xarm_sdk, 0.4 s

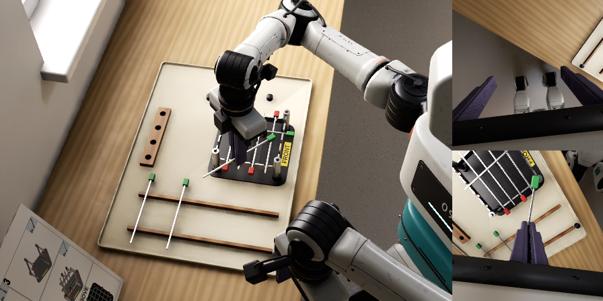R 362 -370 151, 0 0 -100, -14 99 0, 3. L 441 24 263, 0 0 -100, 0 -100 0, 128. Camera 704 362 1260, -24 -55 -80, -90 44 -4
right.set_servo_cartesian([361.6, -370.1, 150.9, 179.9, 0.2, -172.0])
right.set_gripper_position(17)
left.set_servo_cartesian([441.2, 23.8, 262.9, 179.9, 0.0, 0.1])
left.set_gripper_position(850)

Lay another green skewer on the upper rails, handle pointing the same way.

right.set_servo_cartesian([318.4, -417.3, 144.3, 180.0, 0.0, -206.8])
right.set_gripper_position(0)
left.set_servo_cartesian([441.0, 23.8, 263.0, 180.0, 0.0, 0.1])
